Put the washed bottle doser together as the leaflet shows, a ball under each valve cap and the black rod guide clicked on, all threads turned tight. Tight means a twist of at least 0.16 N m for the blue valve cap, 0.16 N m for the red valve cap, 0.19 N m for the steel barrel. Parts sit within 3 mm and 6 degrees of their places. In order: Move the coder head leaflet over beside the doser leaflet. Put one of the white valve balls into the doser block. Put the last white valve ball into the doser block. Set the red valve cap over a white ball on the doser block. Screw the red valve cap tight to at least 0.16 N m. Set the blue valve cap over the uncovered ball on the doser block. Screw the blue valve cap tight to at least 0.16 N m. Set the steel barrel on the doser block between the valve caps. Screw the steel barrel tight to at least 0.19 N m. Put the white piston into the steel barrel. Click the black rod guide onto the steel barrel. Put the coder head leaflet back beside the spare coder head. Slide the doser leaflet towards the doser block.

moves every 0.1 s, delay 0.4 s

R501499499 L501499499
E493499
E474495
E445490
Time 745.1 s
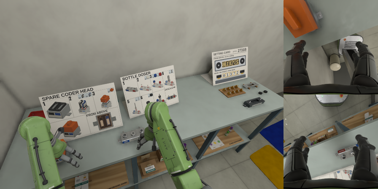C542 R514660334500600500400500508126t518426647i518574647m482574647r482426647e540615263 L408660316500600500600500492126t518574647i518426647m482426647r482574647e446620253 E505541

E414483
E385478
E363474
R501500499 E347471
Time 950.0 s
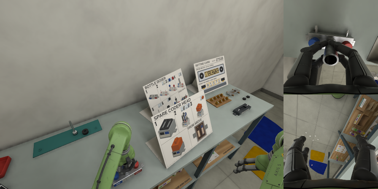C537 R622658311500600500422500563126t518426647i518574647m482574647r482426647e571615258 L480666328500600500582500557001t522502644i518485648m482501642r482513647e456629259 E504536

hold
Lt497507503
L499499500t497508502i500504498m500488504r500499499
L499497500500503499500t497512503i500500499m500484505r500502500
L498497501t497516503i500496499m500480504r500505500
Lt497516503i500495499m500480504r500506500
Lt498509501m500481504
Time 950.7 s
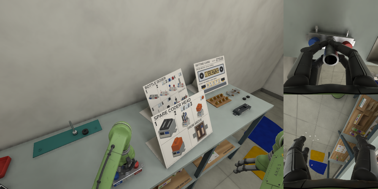C537 R622658311500600500422500563126t518426647i518574647m482574647r482426647e571615258 L480666328500600500582500558001t522502644i518486648m482501642r482513647e456629259 E504536

L498499499500501500500t499503500m500487502
L499500499m500496501
Lm500501500
L500499499m500503500
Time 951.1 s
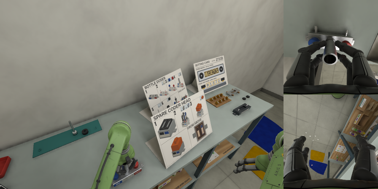C537 R622658311500600500422500563126t518426647i518574647m482574647r482426647e570615258 L479665328500600500583500556022t519519647i518481647m482484646r482518647e456629260 E504536

Le500497500
hold
hold
L499492499
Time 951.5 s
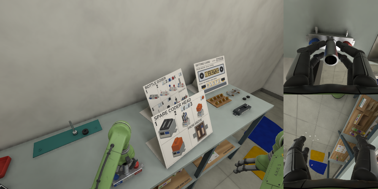C537 R622658311500600500422500563126t518426647i518574647m482574647r482426647e571615257 L480665328500600500583500555024t519520646i518480647m482479647r482520647e456629259 E504536

L499481499
L499470501500499500500
L498463503500498500500
L499473503500498500500
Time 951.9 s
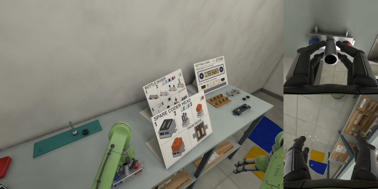C537 R622658311500600500422500563126t518426647i518574647m482574647r482426647e571616257 L480664328500600500583500555024t519520646i518480647m482479647r482520647e456628259 E504536

L499490501
hold
hold
L497500501500499499500
